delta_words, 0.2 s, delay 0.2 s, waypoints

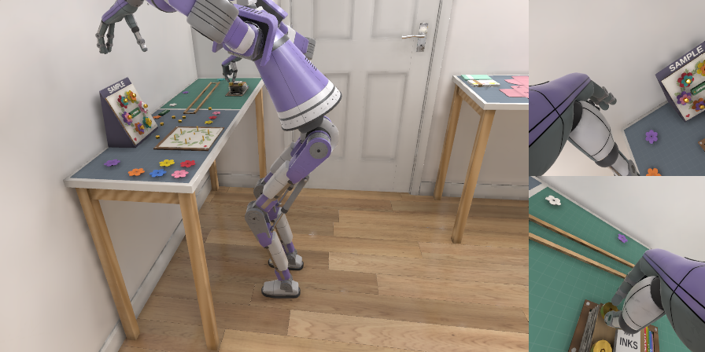R -198 465 1917, 2 100 0, -94 1 35, 3, tips 15 34 124, 16 60 125, 7 43 74, -10 40 66. L -419 166 1132, 0 100 0, 98 0 -17, 96, tips 15 12 123, 21 -106 124, 4 -106 125, -13 -107 122. Base. Camera 1346, -2 48 88, 100 5 0

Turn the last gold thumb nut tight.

R up 1 away 1 ccw 50 tipleft 1 open 1t500500500i500500501m500500500r500501501 L right 1 down 1 tipaway 0 B500500500
